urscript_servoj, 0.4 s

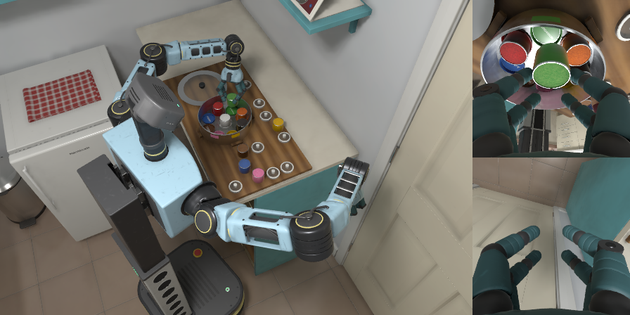R joints -36 122 22 101 -70 63 113, 482 -379 149, 11 0 -99, 0 100 0, 26, tips 19 -21 131, 19 21 131, -19 21 131, -19 -21 131. L joints 92 44 -98 69 -69 95 -33, 513 259 129, -29 -19 -94, 53 -85 1, 41, tips 19 28 131, 19 -29 131, -19 -22 130, -19 22 130. Torso joints 754. Base. Camera -180 -681 1337, 35 47 -81, 77 -64 -4
servoj([-0.6225, 2.1213, 0.3766, 1.7683, -1.2200, 1.0971, 1.9786]) # right
rq_move(195) # right
set_thumb([0.019, -0.021, 0.131]) # right
set_index([0.019, 0.021, 0.131]) # right
set_middle([-0.019, 0.021, 0.131]) # right
set_ring([-0.019, -0.021, 0.131]) # right
servoj([1.6047, 0.7632, -1.7088, 1.2078, -1.2059, 1.6521, -0.5747]) # left
rq_move(162) # left
set_thumb([0.019, 0.028, 0.131]) # left
set_index([0.019, -0.029, 0.131]) # left
set_middle([-0.019, -0.022, 0.130]) # left
set_ring([-0.019, 0.022, 0.130]) # left
set_torso([0.754])
set_base([0.000, 0.000, 0.0000])

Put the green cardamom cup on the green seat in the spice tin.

servoj([-0.6197, 2.1180, 0.3822, 1.7679, -1.2203, 1.1068, 1.9782]) # right
set_thumb([0.019, -0.021, 0.130]) # right
set_index([0.019, 0.021, 0.130]) # right
set_middle([-0.019, 0.021, 0.130]) # right
set_ring([-0.019, -0.021, 0.130]) # right
servoj([1.5903, 0.7480, -1.7187, 1.1520, -1.2294, 1.6623, -0.6637]) # left
rq_move(196) # left
set_thumb([0.019, 0.023, 0.130]) # left
set_index([0.019, -0.021, 0.130]) # left
set_middle([-0.019, -0.021, 0.130]) # left
set_ring([-0.019, 0.021, 0.130]) # left
set_torso([0.752])
set_base([0.000, 0.000, 0.0001])
